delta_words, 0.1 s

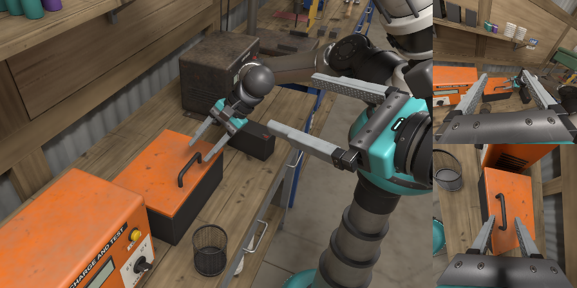R -39 572 676, -59 81 -8, -70 -45 55, 44. L 106 244 375, -62 19 76, 67 -37 64, 80. Camera 779, 0 63 77, 100 0 0

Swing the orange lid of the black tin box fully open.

R right 16 down 16 near 17 tipaway 9 ccw 1 L right 0 tipaway 0
